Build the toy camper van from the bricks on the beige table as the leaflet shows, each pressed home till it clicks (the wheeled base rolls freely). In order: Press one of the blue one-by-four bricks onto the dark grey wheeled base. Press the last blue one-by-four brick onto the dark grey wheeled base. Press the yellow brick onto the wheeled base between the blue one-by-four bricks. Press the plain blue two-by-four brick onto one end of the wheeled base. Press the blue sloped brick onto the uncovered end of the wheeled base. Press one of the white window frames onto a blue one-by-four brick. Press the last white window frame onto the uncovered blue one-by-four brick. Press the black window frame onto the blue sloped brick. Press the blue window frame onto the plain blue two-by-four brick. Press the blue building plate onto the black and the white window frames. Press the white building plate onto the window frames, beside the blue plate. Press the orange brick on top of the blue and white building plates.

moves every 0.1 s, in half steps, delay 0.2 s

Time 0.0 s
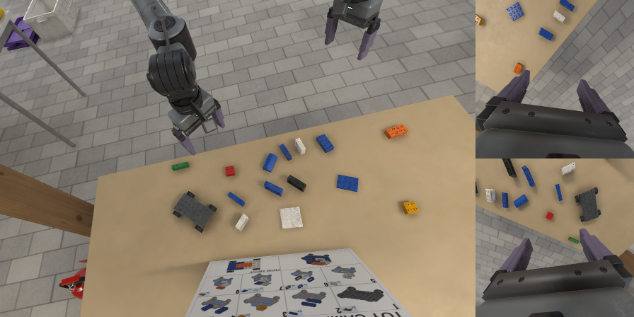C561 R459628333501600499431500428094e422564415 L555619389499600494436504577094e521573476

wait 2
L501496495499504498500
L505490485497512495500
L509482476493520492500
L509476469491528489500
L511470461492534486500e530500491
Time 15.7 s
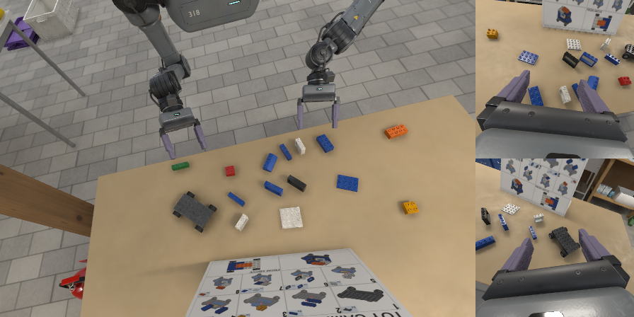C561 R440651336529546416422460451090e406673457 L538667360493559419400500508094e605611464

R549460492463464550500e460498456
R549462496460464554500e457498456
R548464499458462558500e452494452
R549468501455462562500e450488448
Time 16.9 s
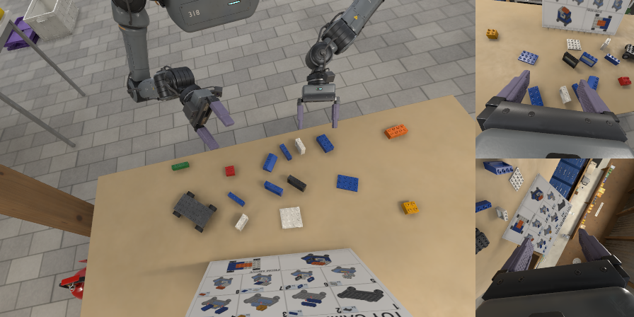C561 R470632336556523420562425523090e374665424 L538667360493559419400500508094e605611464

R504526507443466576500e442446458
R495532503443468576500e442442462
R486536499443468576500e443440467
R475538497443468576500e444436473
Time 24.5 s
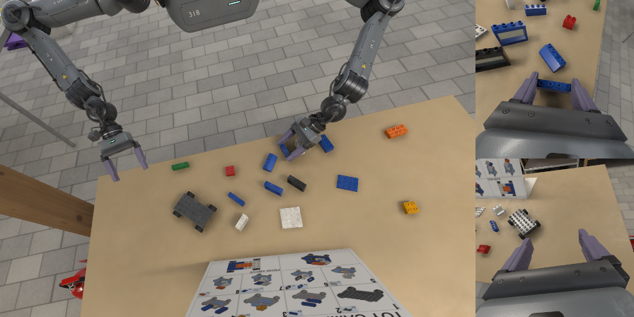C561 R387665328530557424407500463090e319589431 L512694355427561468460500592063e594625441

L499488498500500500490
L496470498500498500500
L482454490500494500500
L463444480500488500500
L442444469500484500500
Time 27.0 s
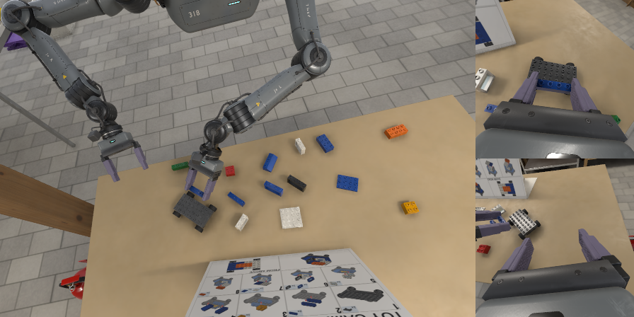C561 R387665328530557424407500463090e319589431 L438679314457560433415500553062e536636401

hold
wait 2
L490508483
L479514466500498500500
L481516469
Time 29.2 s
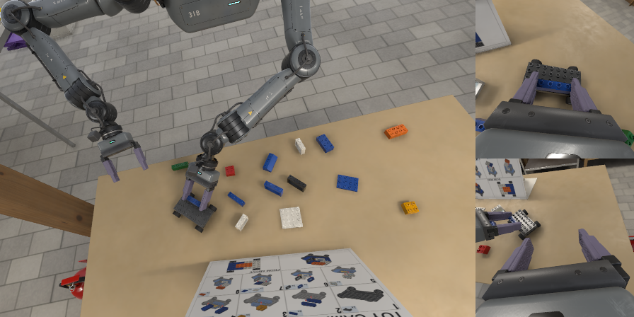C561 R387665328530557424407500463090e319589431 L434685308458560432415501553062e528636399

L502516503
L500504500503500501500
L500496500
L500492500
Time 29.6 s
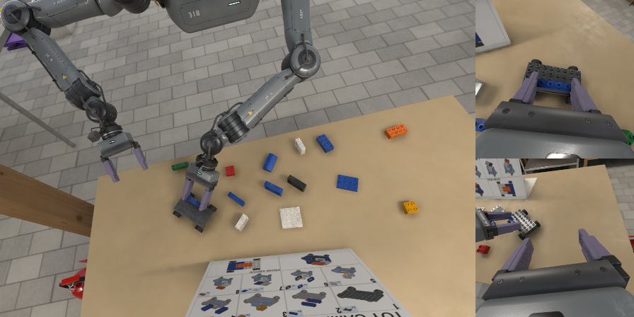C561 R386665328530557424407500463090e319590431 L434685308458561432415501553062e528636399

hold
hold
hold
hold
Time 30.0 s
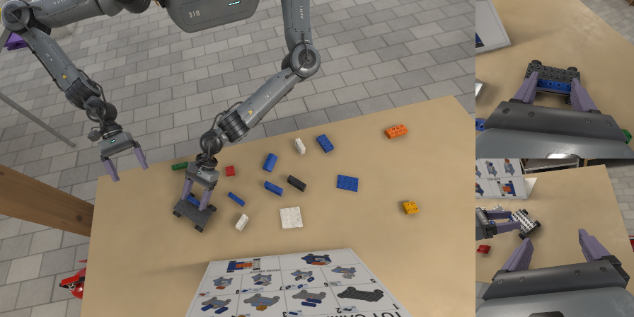C561 R386665328530557424407500463090e319589431 L434684308458561433415500553062e528635399

hold
L500502500502502499500
L500504500
L500504500
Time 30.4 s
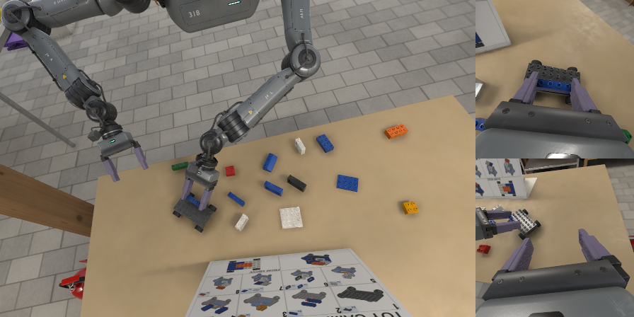C561 R387665328530557424407500463090e319589431 L434684308458561433415500553062e528635399

L501506502
hold
L500504500
L500506500
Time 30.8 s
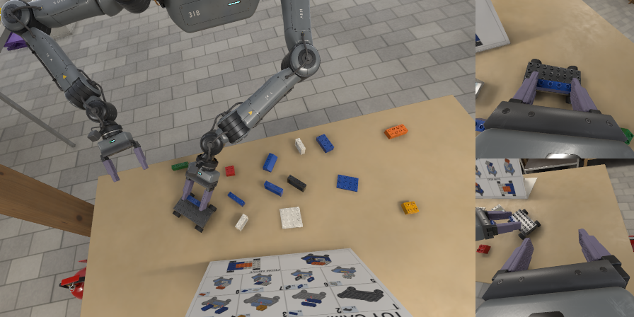C561 R387665328530557424407500463090e319589431 L434685308458561433416500554062e527635399

L501512502502500499500
L502518503
L503524505503500498500
L504528507504500495500
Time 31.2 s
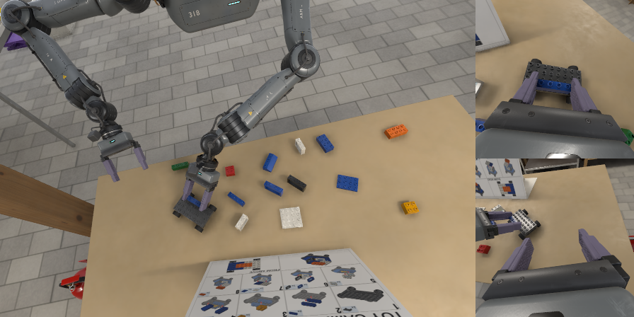C561 R387665328530557424407500463090e319589431 L434685308458561433415500553062e527635399

hold
hold
hold
L502514503502500499500
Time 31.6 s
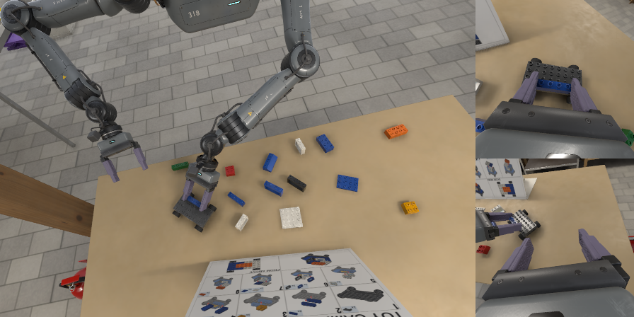C561 R386665328530557424407500463090e319589431 L434686308458561433415500553062e527635399

L500504500500500500513
L500500500
hold
hold
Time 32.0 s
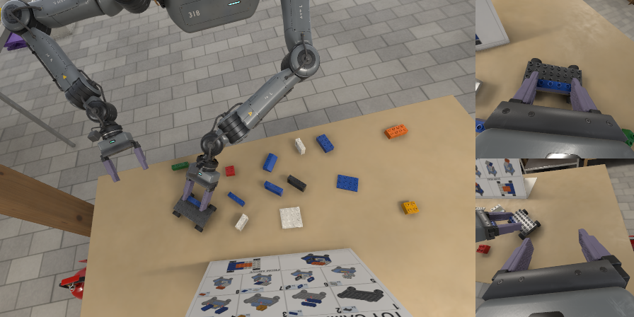C561 R387665328530557424407500463090e319590431 L434686308458561433415500553062e527636399

hold
hold
R502498499500498500500
R511484498
R526472496500496500492 L500496500
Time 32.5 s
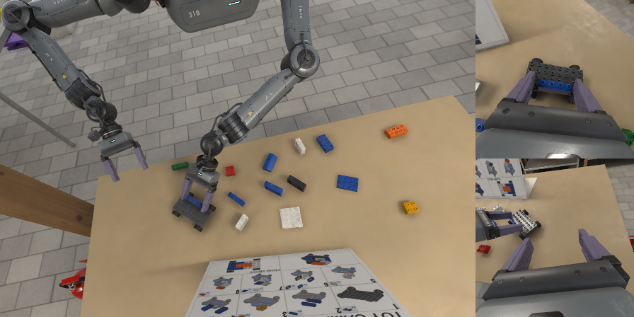C561 R387665328530557424407500463090e319589431 L434686308458561433415500553075e527635399

R554478493500490500500 L500480500
R580490489500484500472 L506462499e512496500
R597502486499482498500 L537456496500496500500
R604514487499482498467 L569460498500492500500
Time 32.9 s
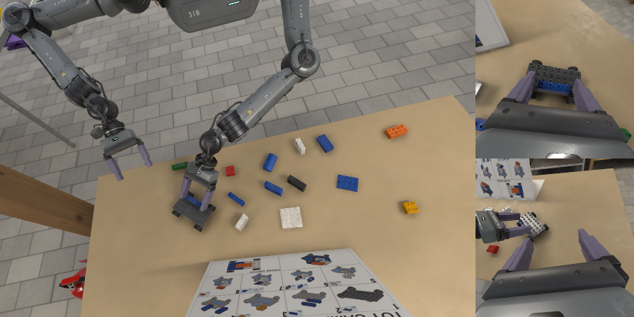C561 R395660327535557426409500458082e319591429 L434683308458561433415500553075e527635399

R608522489500480500500 L594468497498488501500
R607526487500480500486 L606478497498488501494
R601530486499482498500 L608486498497488499500
R600532489499480498500 L608492498497488499489
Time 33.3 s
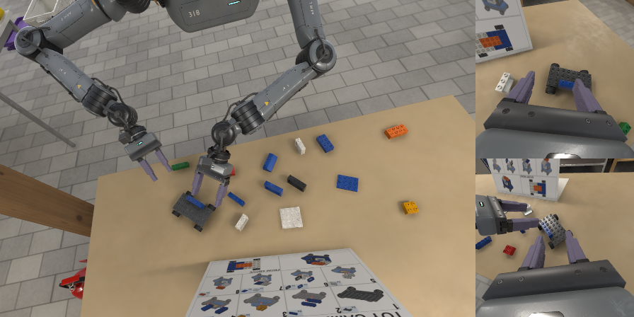C561 R418664324546557432417500445035e325602416 L451675307462561430412500547075e539634400

R600536489500480500500e553548440 L608494498500486500500
R599538487500482500500e557540440 L608496498500486500495
R596538485499482498500e561544447 L607498496498488501500
R592540487499480498500 L609498495498488501495
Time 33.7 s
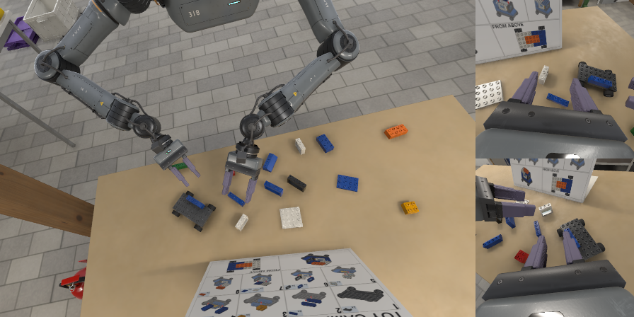C561 R438670322554556438425500434034e335614403 L472673307469560426408501539064e556634406

R580540489500482500500 L611500499498486501500
R563532488500488500500 L608500498498486501495
R540526490500492500500 L608502498500488500500
R522518494500494500500 L608502498497488499500e544494541
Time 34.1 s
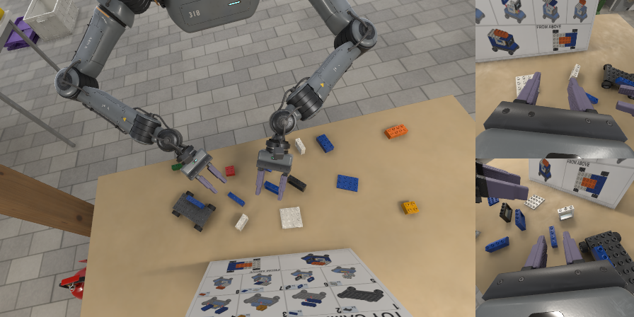C561 R458679319563556446435501424034e349623392 L496672307476559423405501530054e570633414

R508510498 L608504498497486499500
L608506498498486501500
L610504497498488501500
L610504497500488500500
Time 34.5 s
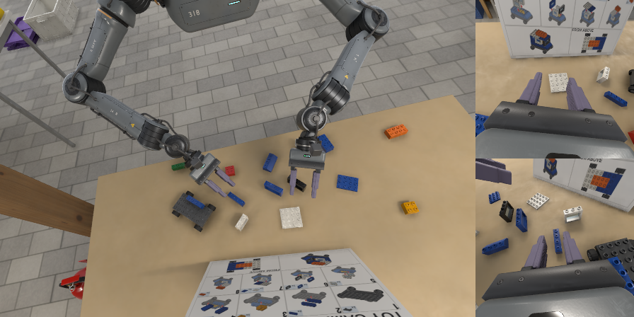C561 R465683317566556449438501421034e355626389 L521673306484558420402501520049e580631423

L608506498498486501500
L608508498497486499500
R500500500 L608510501499488498500
L611508499498488501500
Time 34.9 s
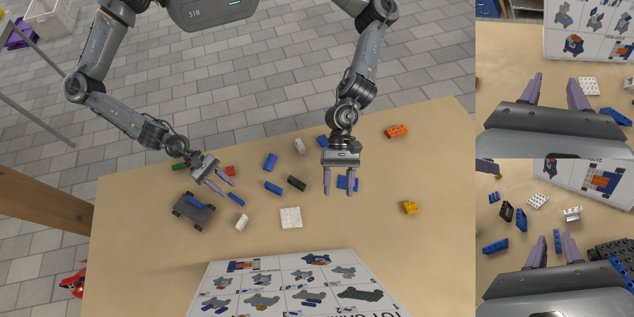C561 R465683317566556449438501421034e355626389 L545674305492557418401500510049e588627430

L610510497498486501500
L608512498497486499500
L607514499497488499500
L605516500500488500500
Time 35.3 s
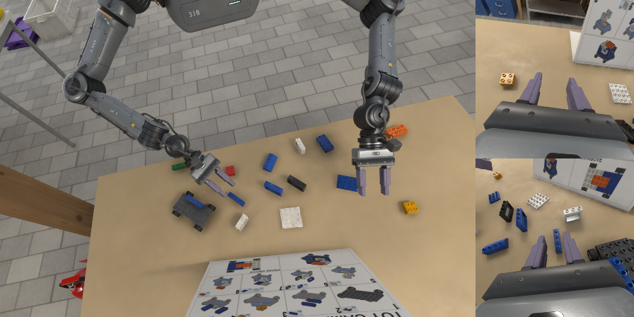C561 R465683317566556449438501421034e355626389 L573676305501556417400500499049e592625435

L591516499500488500500
L573516498498490501500
L547518500498494501500
L526516501500496500500
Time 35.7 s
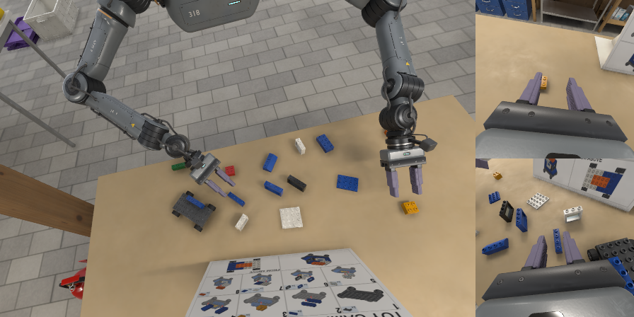C561 R465683317566556449438501421034e355626389 L594680305508555417400500491049e593624437

L510510501
hold
L500500500
hold
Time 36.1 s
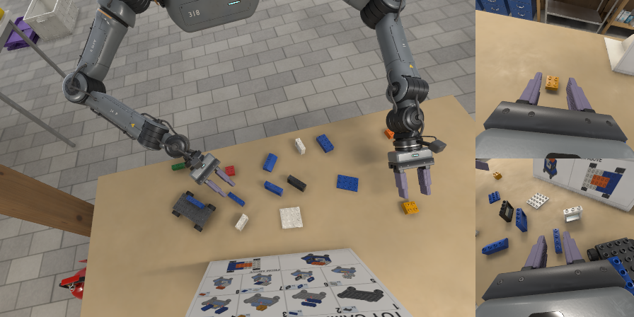C561 R465683317565556449438501421034e355626389 L600682305510555417401500488049e593624436

R502500499
R506500494
R513504487
R522526482
R524548478
R520544486
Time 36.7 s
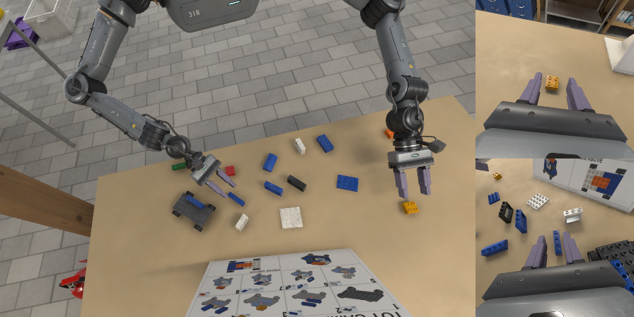C561 R465683316566556449438501421034e356626388 L600682305510555417401500488049e593624436

R511528491
R502518496498500501500
R499512498
hold
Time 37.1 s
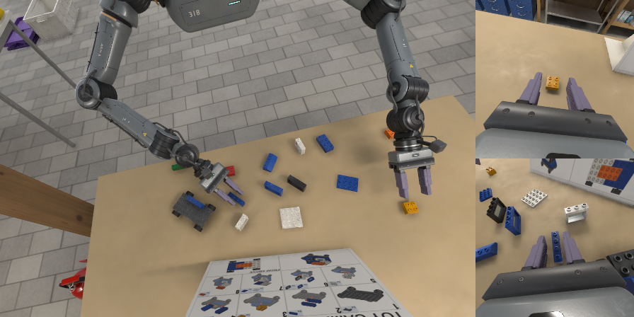C561 R470692312566556449438501421034e363631386 L600682305510555417401500488049e593624436

hold
hold
R501500502500500500466
hold
R500500500
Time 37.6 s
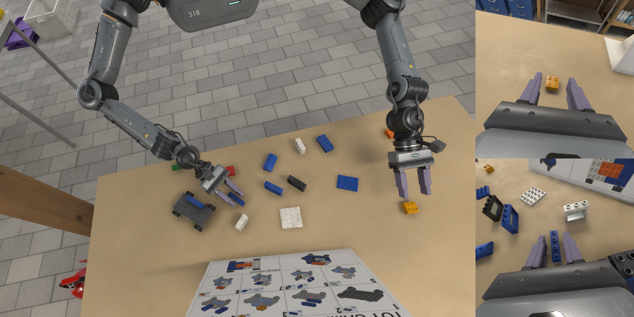C561 R470694312565556449439500421034e363631386 L600682305510555417401500488049e593624436

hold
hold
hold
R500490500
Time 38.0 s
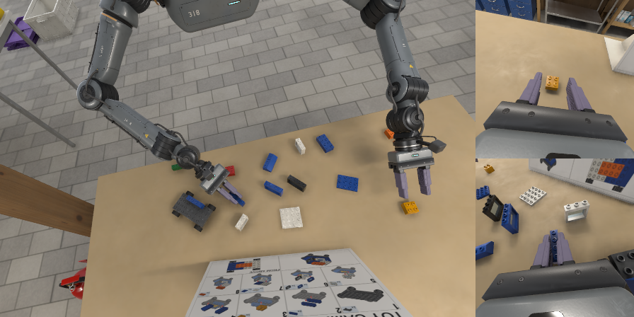C561 R470694312565556449439500421014e363631386 L600682305510555417401500488049e593624436

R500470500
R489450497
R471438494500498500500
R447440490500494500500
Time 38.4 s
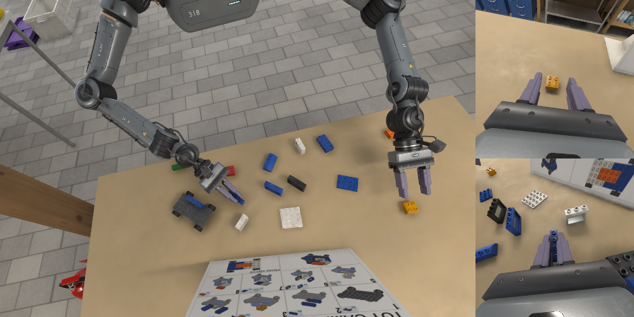C561 R470689312565556449439500421014e363630386 L600682305510555417401500488049e593624436

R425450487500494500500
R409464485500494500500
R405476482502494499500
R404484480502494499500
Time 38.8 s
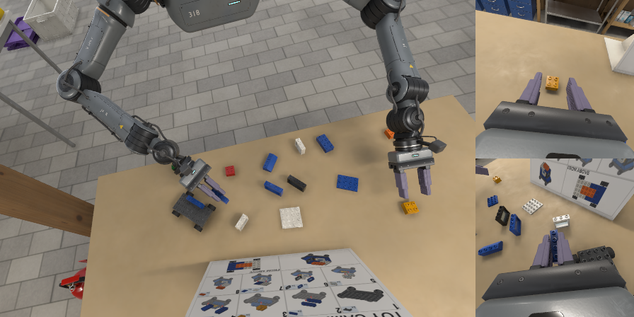C561 R457677310567556451441500419014e353622388 L600682305510555417401500488049e593624436

R402492480500494500500
R410502479500494500500
R426512481500496500500
R451516485500498500500
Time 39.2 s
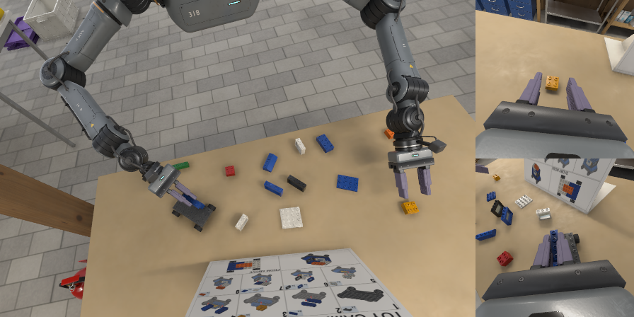C561 R435674305569556454445500417014e343615394 L600682305510555417401500488049e593624436

R473518490500498500500
R489516493
R498512497
R501506497
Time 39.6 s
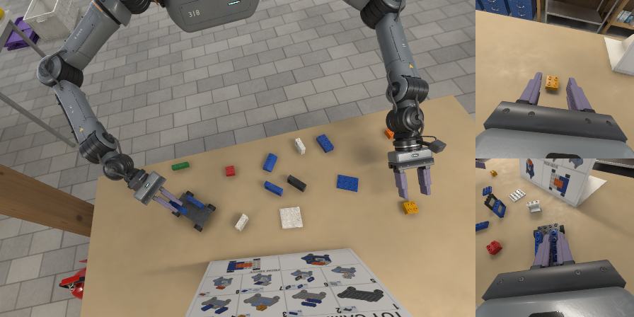C561 R425677303570556456447500415014e340614396 L600682305510555417401500488049e593624436

hold
hold
hold
R517506490 L501500490
R531514481498498501500 L502504480
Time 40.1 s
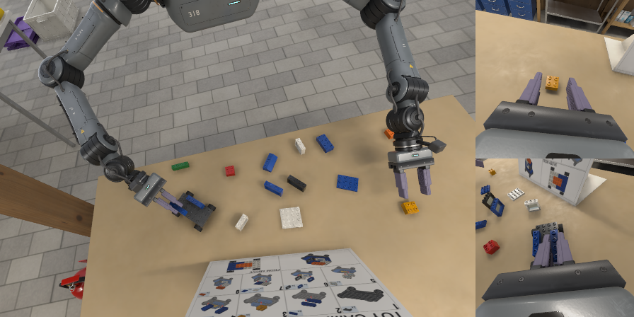C561 R425679302570556456447500415014e341615396 L600682305510555417401500488049e593624436

R527518484 L506526471500498500500
R514518489 L507546468
R503516498 L500544477500498500500
R498512501 L498530489
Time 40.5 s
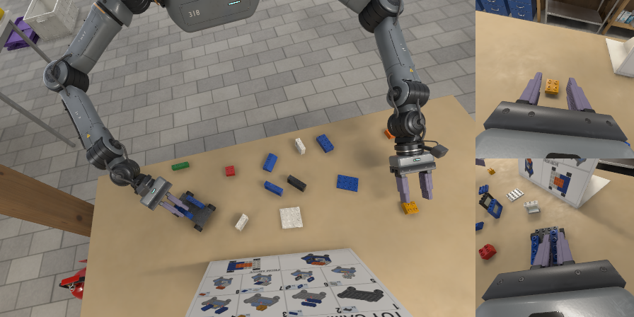C561 R430681299571555456447499415014e345617392 L601685301510555417401500487049e590626432

R500508500 L502516496
R502506499 L503510498
R502504499
R500502500
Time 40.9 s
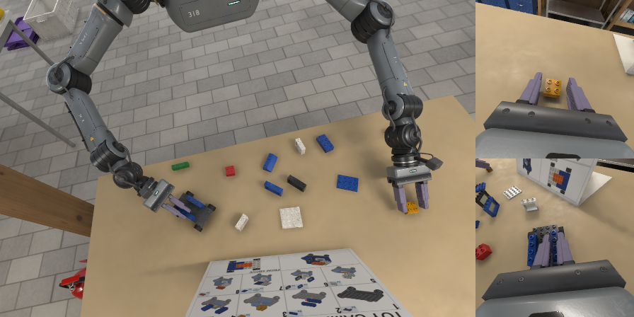C561 R431684299570556456447499415014e347618392 L601692298511555417401500487049e585629427

R498504501
R501504502
R501508502501500502500
R499512503
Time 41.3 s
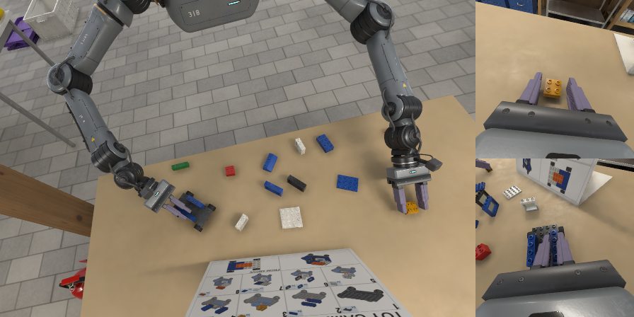C561 R431685299571555456447499415014e347619392 L601692297511555417401500487049e584629426

R499518505504500502500
R497522507 L501502502
hold
hold
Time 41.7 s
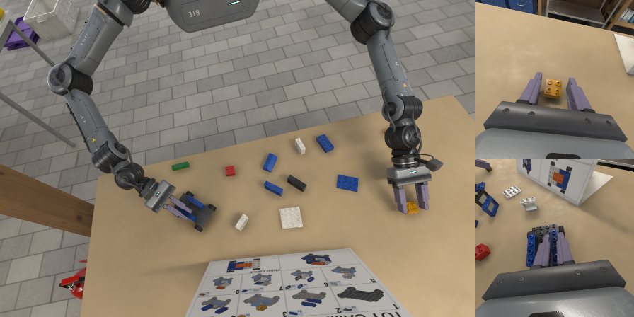C561 R431685299571556456447500415014e347619392 L601692297511555417401500487049e584629426

hold
hold
hold
L500500504
hold
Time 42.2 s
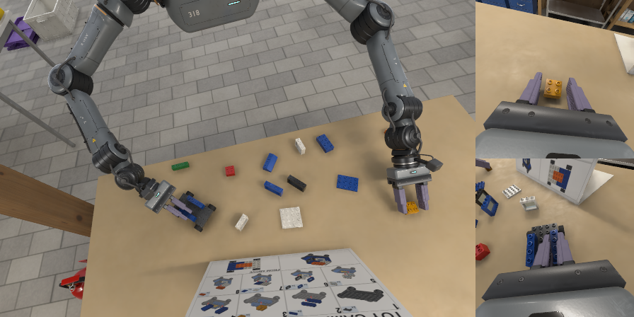C561 R431686299571556456447500415014e347619391 L601692297511555417401500487049e584629426

hold
hold
hold
R499508503501500502500 L500502504500500500460
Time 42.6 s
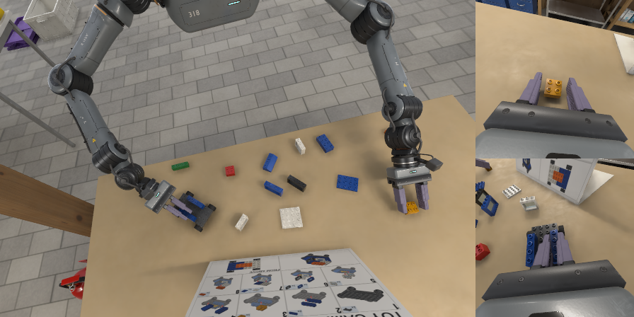C561 R431686299571556456447500415014e347619391 L601692297511554417401500487049e584629426

R501502502500500500513 L500502504500500500460
R500500500 L501500502500500500460
hold
R502500499 L500500500500500500465
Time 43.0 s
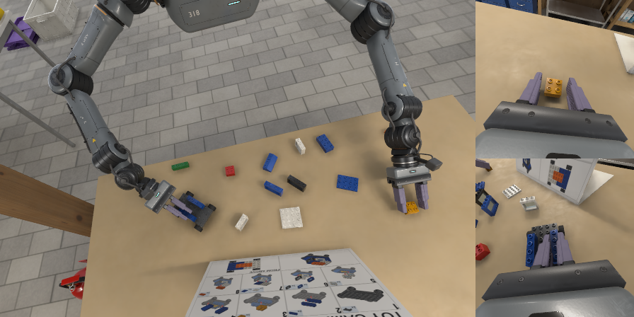C561 R431686299571555456447500415014e347619392 L601693298511555417401500487049e584629427

L500500500
hold
hold
hold
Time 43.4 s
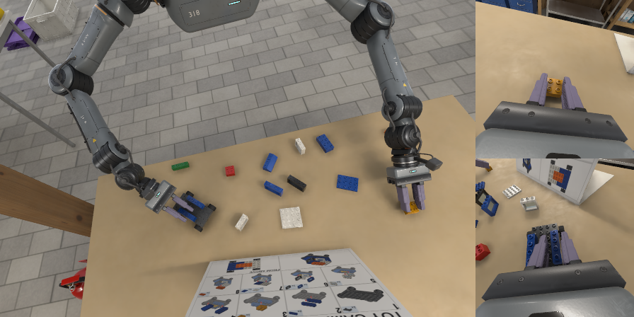C561 R431686299571556456448500415027e347619391 L601692298511554417401500487030e584629427

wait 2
R500496500 L498498501
R497480502 L489484502
R491460505500504500513 L478468502500502500500
R473446516500514500500 L451462504500506500500
R450442530501524502540 L427462507500510500500
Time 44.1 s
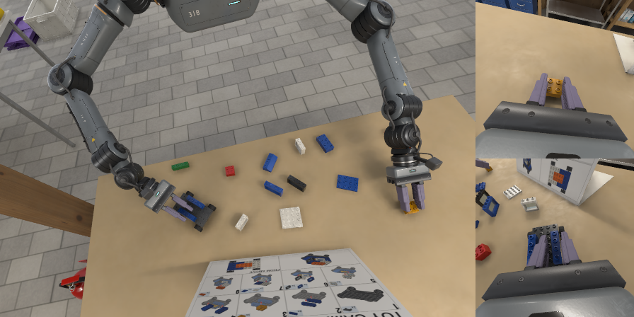C561 R431684299571556456447500415027e347618392 L600691298511554417401500487030e585628427

R431450544501530502500 L404468511500512500500
R420458550500534500540 L396472513500512500500
R415468556502534499534 L394474510500514500500
R414472559502534499500 L396474509500514500500
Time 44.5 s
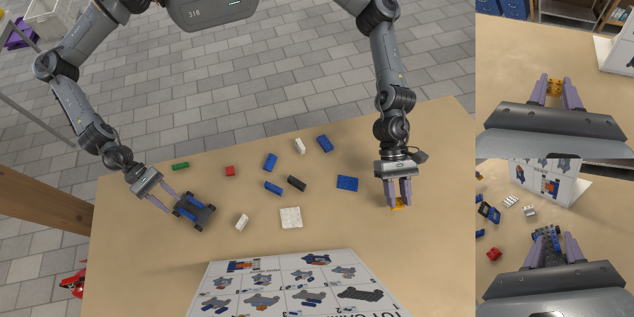C561 R421672305562556445434499425046e335611402 L585683299506554416400500493030e589627431

R412480560500534500500 L393476508500514500500
R413486557500532500500 L391480509501512502500
R423492551503528501500 L391484509501512502500
R438496540501522502500 L391484509500514500500
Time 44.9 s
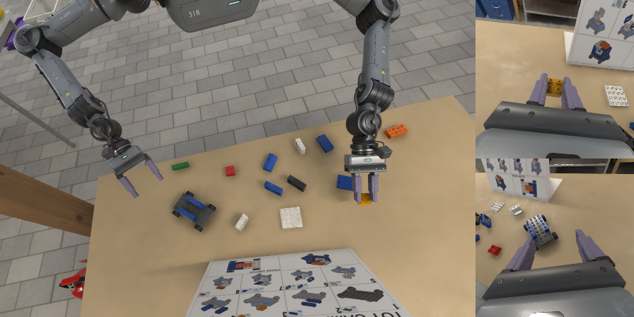C561 R404666316548557433418500442080e323599419 L564678302499554416400500502030e589627432

R457500526500516500500 L393484508500514500500
R475506517500510500500 L393484508500514500500
R488504507 L391486509500512500500
R496502500 L391488509500512500500
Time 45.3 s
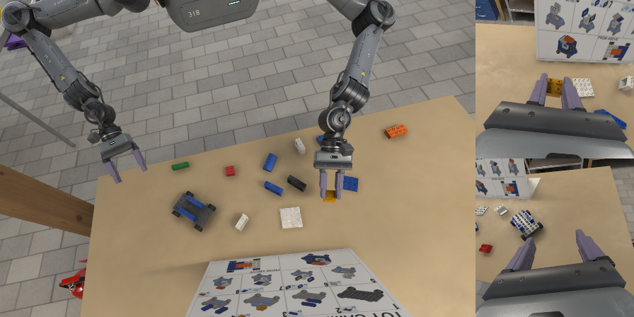C561 R387664327532557425408500461080e319590430 L537673304489555417401500513030e585629428

L391490509500514500500
L391490509500514500500
L391490509500512500500
L391492509500512500500
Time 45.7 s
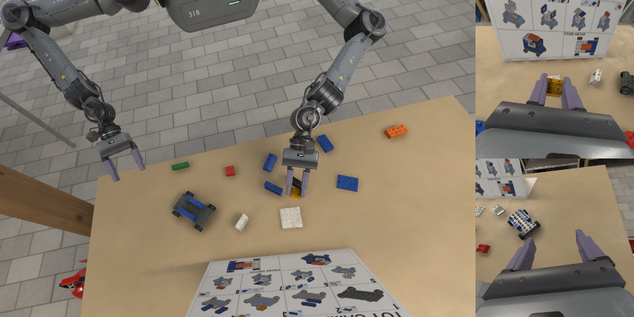C561 R386665328531557424407500462080e319589431 L516671306482555418402500522030e578632421

L391492509500514500500
L391494509500514500500
L390496508501512502500
L392498507501512502500
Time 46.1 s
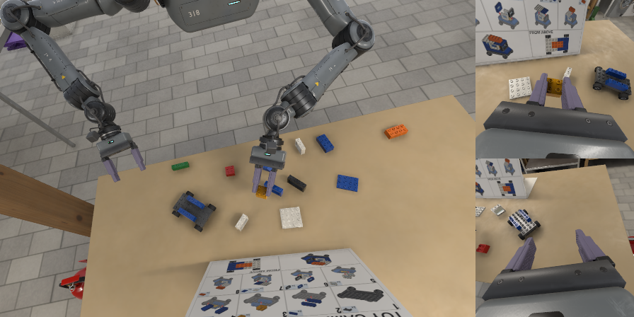C561 R386665328531557424407500462080e319589431 L488669308473555421405500532030e568634414

L390500508500514500500
L392502507500514500500
L391506505500512500500
L394508503500512500500e424504478
